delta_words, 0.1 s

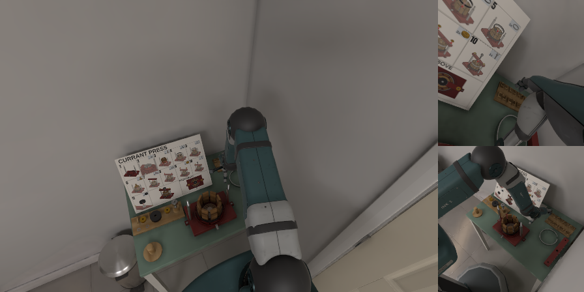R 21 892 677, -1 100 2, -12 -2 99, 96, tips 15 -29 114, 21 122 114, 4 122 115. Base. Camera 1014, 0 72 69, 100 0 0

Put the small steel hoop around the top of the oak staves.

R right 42 down 21 away 26 cw 4t500500500m500500500
